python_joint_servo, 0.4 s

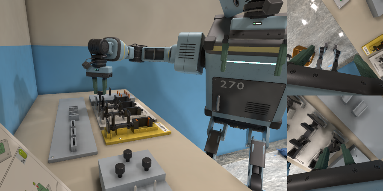R joints -46 77 85 105 89 -98 -14, 339 -601 84, 0 -1 -100, 28 -96 1, 34. L joints 148 12 -87 94 116 -97 84, 432 -4 250, 0 0 -100, 0 -100 0, 110. Torso joints 343. Base. Camera 969 -13 300, -84 -47 -27, -49 87 2
right.servo_j([-0.806, 1.350, 1.489, 1.835, 1.551, -1.704, -0.241])
right.gripper.move(0.034)
left.servo_j([2.576, 0.218, -1.516, 1.640, 2.027, -1.685, 1.461])
left.gripper.move(0.110)
torso.move(0.343)
base.move(0.000, 0.000, 0.000)

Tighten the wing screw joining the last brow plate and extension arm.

right.servo_j([-0.809, 1.354, 1.495, 1.832, 1.552, -1.712, -1.158])
left.servo_j([2.577, 0.218, -1.516, 1.639, 2.028, -1.686, 1.461])
